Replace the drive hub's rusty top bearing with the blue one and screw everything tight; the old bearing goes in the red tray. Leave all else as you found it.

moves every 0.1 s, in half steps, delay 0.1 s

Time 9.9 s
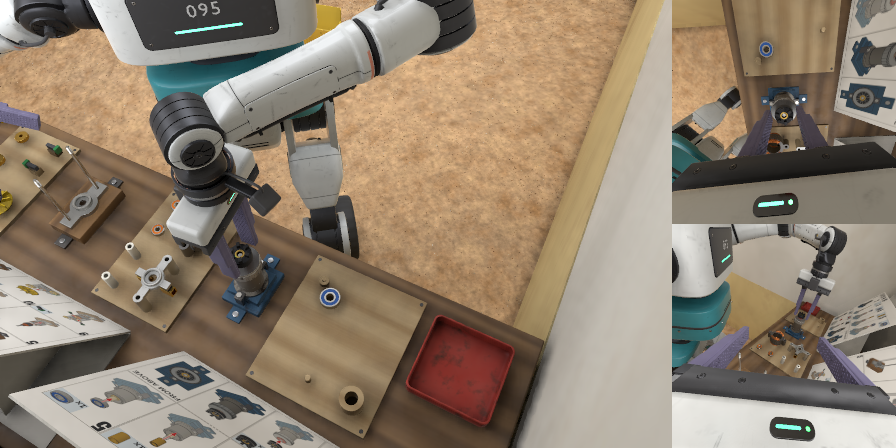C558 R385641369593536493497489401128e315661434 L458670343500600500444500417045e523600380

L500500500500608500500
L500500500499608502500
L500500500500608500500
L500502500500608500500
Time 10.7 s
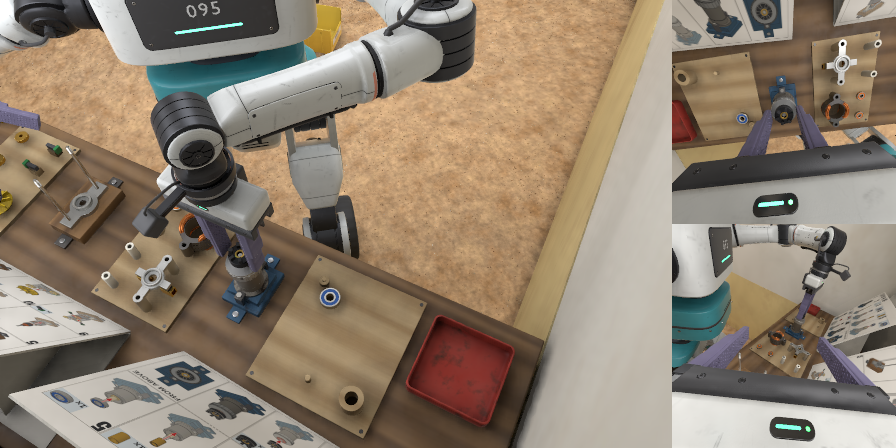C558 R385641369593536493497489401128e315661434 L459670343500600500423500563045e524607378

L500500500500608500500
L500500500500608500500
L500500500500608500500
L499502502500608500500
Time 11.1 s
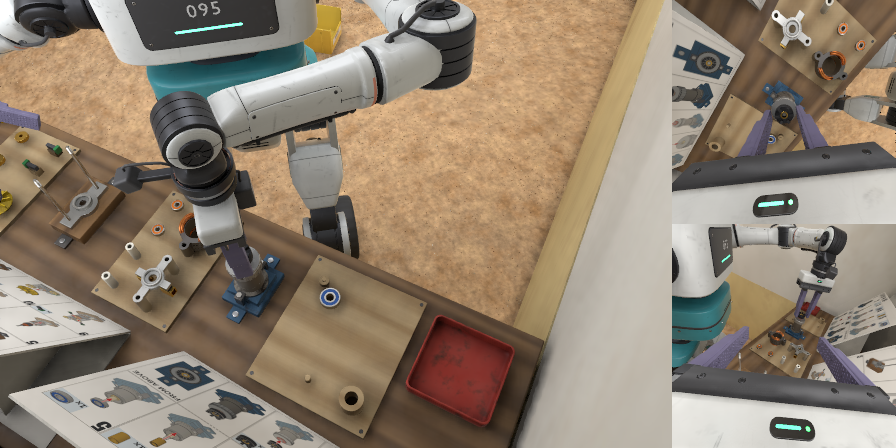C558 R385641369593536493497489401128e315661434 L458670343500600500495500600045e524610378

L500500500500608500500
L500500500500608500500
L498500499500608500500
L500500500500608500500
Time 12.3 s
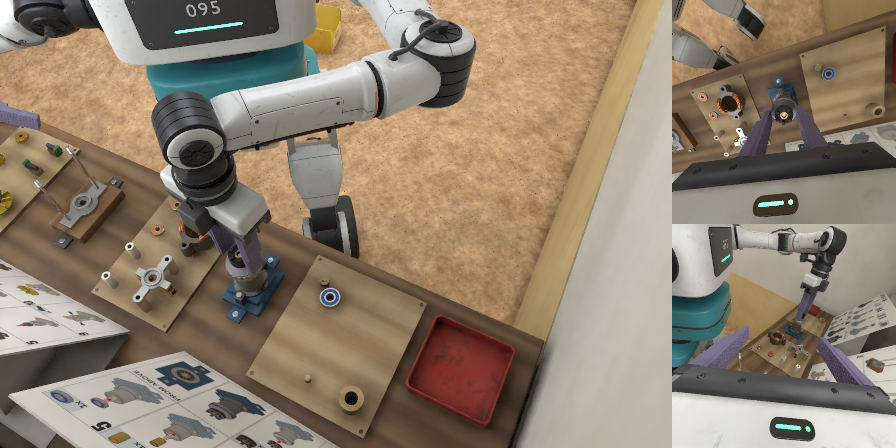C558 R385641369593536493497489401128e315661434 L458670343500600500576500435045e524615377

hold
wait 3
L500502500
hold
hold
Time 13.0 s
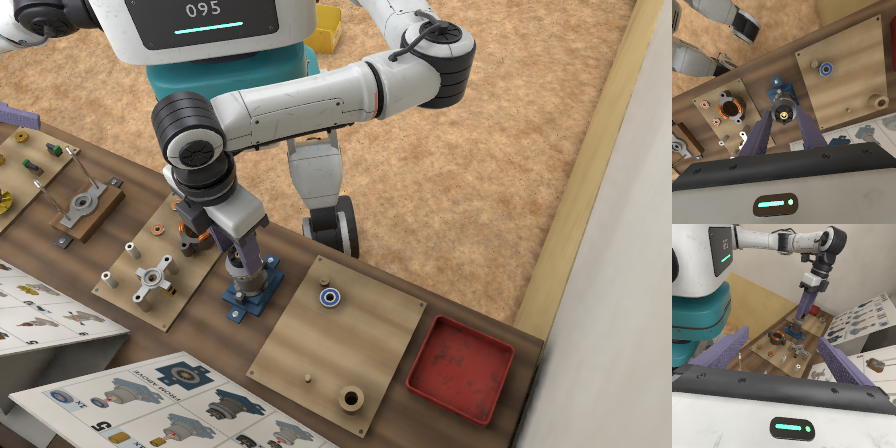C558 R385641369593536493497489401128e315661434 L458670343500600500575500434045e524615377

hold
L500500500500500500460
L500500500500500500460
L500500500500500500460
hold
L500500500500500500467
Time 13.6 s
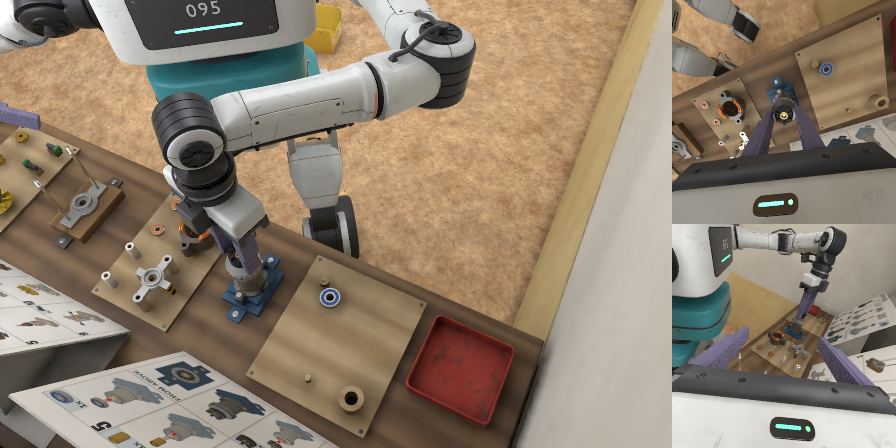C558 R385641369593536493497489401128e315661434 L458670343500600500575500434033e524615377

hold
L500500500500476500500
L500500500501432498500
L500500500501402498500
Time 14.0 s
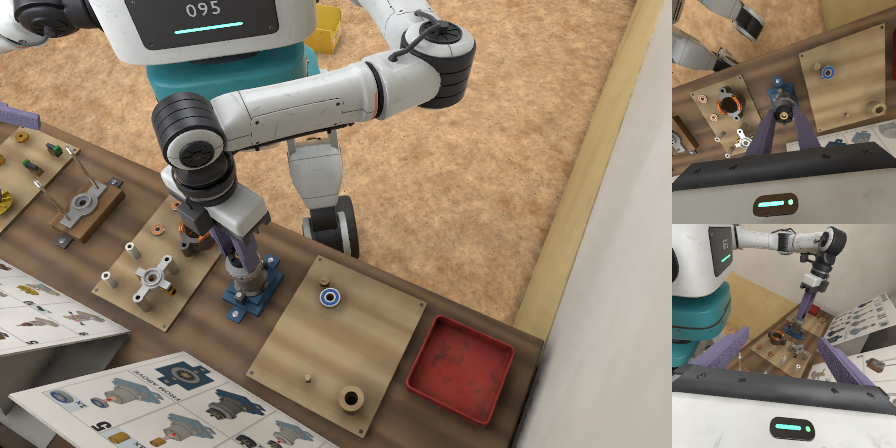C558 R385641369593536493497489401128e315661434 L458670343500600500589500454033e524615377

L500500500500392500500
L502500501500392500500
L500500500500392500500
L500500500501392498500
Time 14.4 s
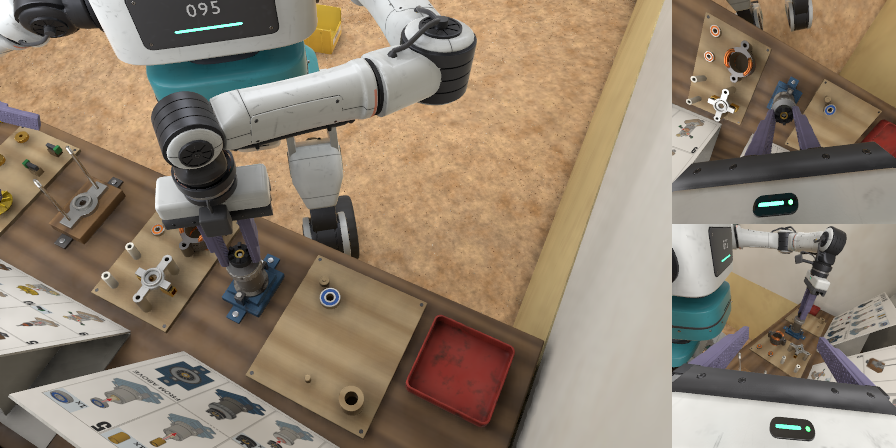C558 R385641369593536493497489401128e315661434 L458670343500600500594500533033e524613377

L500500500501392498500
L500500500500390500500
L499500502500390500500e504486505
L499500502500392500500
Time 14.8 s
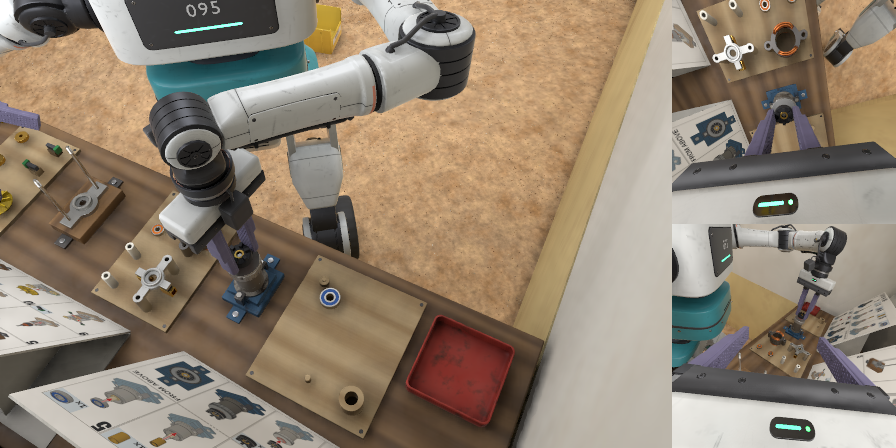C558 R385641369593536493497489401128e315661434 L458670343500600500538500592033e524611377

L500500500502392501500
L500500500502392501500
L499500502500392500500
L499500502500392500500
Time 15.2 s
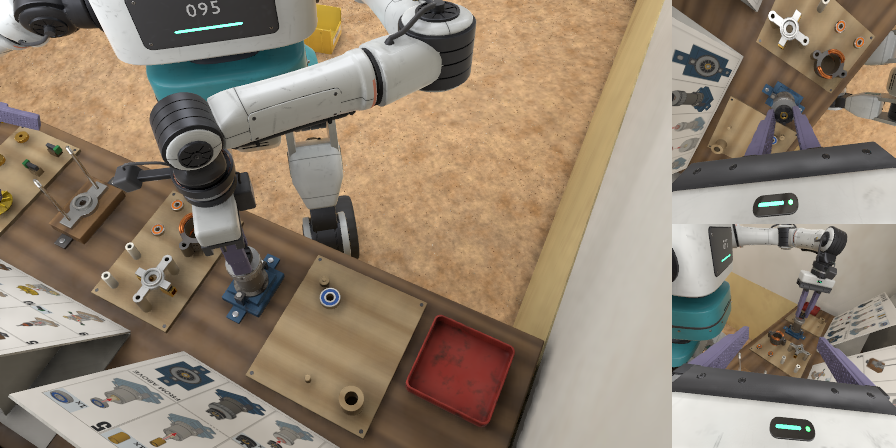C558 R385641369593536493497489401128e315661434 L458670343500600500458500591033e524609378

L500500500500392500500e500484504
L500500500502392501500
L500500500500392500500
L499500502500390500500
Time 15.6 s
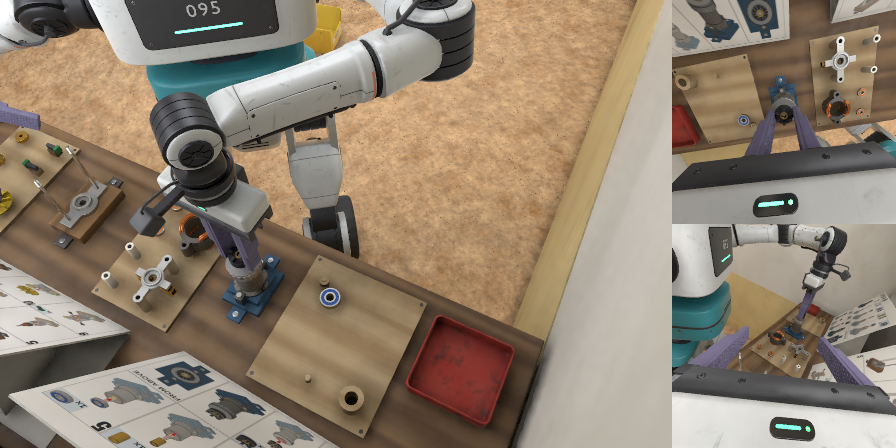C558 R385641369593536493497489401128e315661434 L458670343500600500405500531033e524606379

L500500500500390500500
L500500500500392500500
L500500500500392500500
L500500500500392500500e496478507
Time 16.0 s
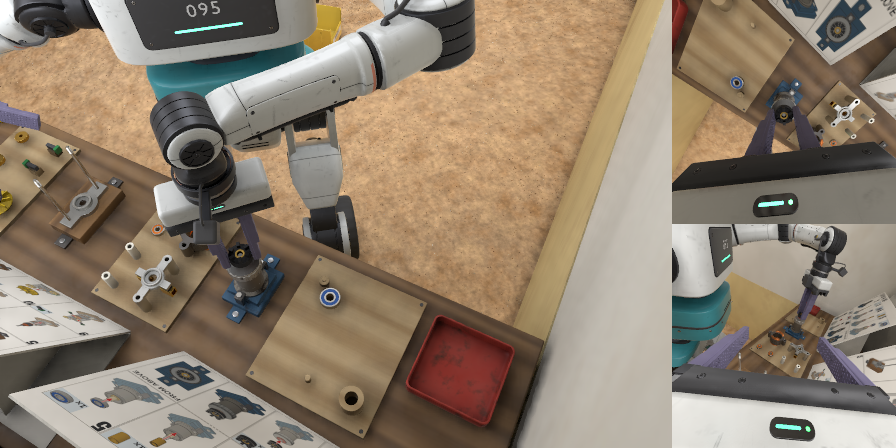C558 R385641369593536493497489401128e315661434 L458670343500600500413500450033e524603380

L500500500500392500500
L500500500500392500500
L500500500500392500500
L500502500500416500500
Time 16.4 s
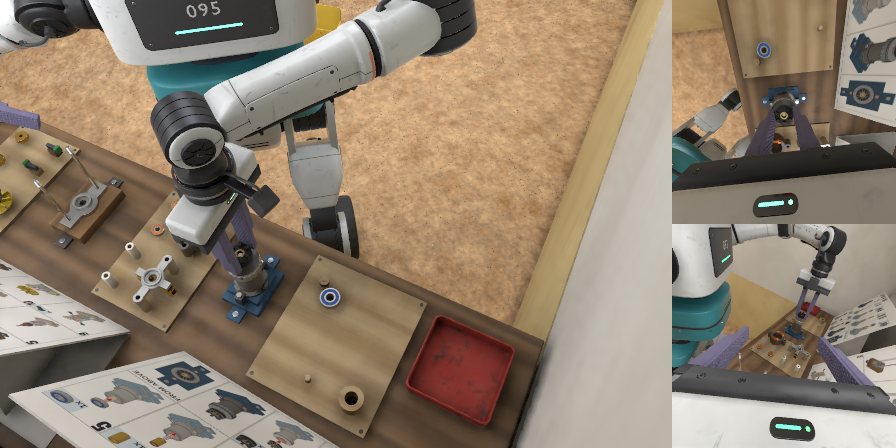C558 R385641369593536493497489401128e315661434 L458670343500600500478500402033e523598381

L500502500500460500500
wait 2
L500502500500500500514
L500502500500500500512
hold
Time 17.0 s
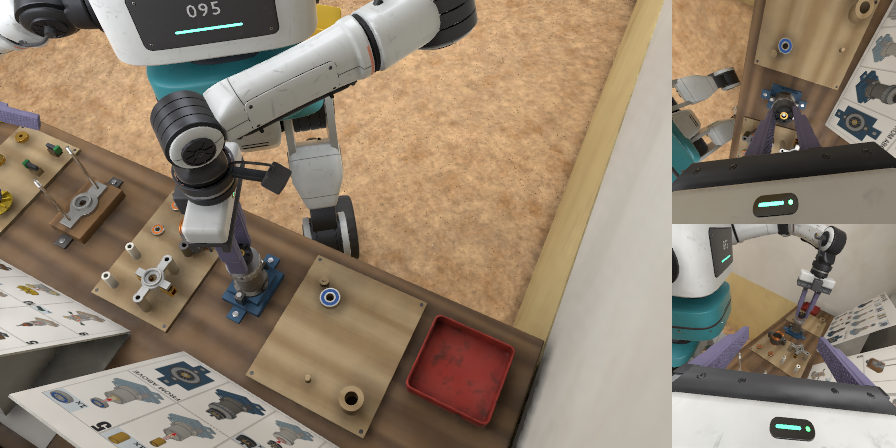C558 R385641369593536493497489401128e315661434 L458670343500600500496500400033e523597381

hold
hold
hold
L500498500500508500500
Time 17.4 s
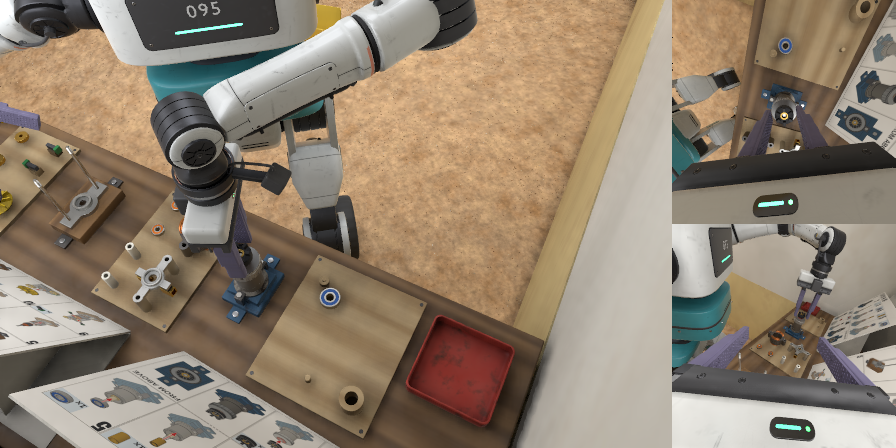C558 R385641369593536493497489401128e315661434 L458670343500600500496500400045e523597381

L500498500500546500500
L500500500500588500500
L501500498500606500500
L501500498500608500500
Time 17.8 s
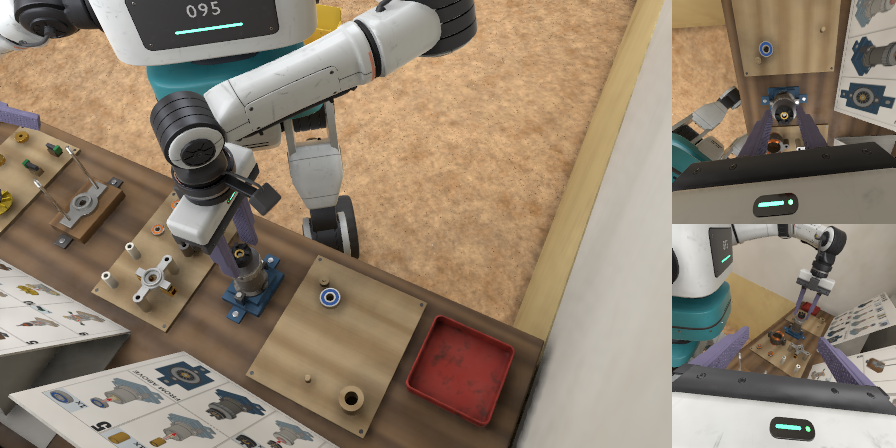C558 R385641369593536493497489401128e315661434 L458670343500600500444500417045e523600380

L498500499500608500500
L497500501500608500500
L500500500499608502500
L500500500499608502500
